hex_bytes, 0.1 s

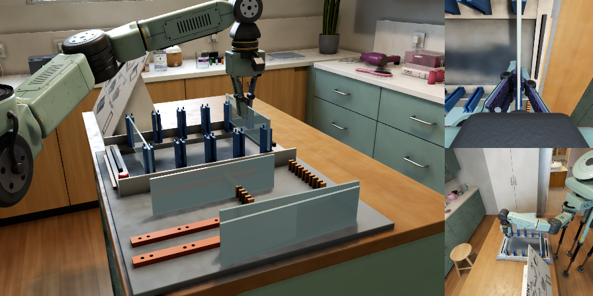R 50 289 977, 0 100 0, 93 0 36, 4. Base. Camera 405, -1 37 93, 100 3 0

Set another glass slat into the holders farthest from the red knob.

7FE800853800800800FFE800800800
